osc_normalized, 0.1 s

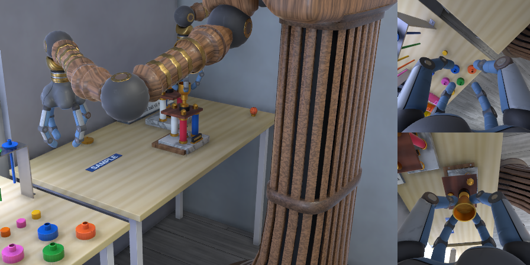R 557 -115 258, 0 0 -100, -71 70 0, 47, tips 0 -33 179, 35 -3 178, 5 34 178, -32 2 178. L 446 560 268, 0 0 -100, 0 -100 0, 69, tips 0 45 179, 44 0 179, 0 -44 179, -44 0 179. Base. Camera -778 1442 874, 58 -72 -37, -77 -63 2

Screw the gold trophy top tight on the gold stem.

[0.000, 0.000, 0.000, 0.000, 0.000, 0.000, 0.68, 0.006, 0.002, 0.000, -0.002, 0.011, 0.004, 0.000, 0.000, 0.000, -0.004, -0.009, 0.000, 0.000, 0.000, 0.000, 0.000, 0.000, 0.000, 0.29, 0.000, 0.000, 0.000, 0.000, 0.000, 0.000, 0.000, 0.000, 0.000, 0.000, 0.000, 0.000, 0.000, 0.000, 0.000]
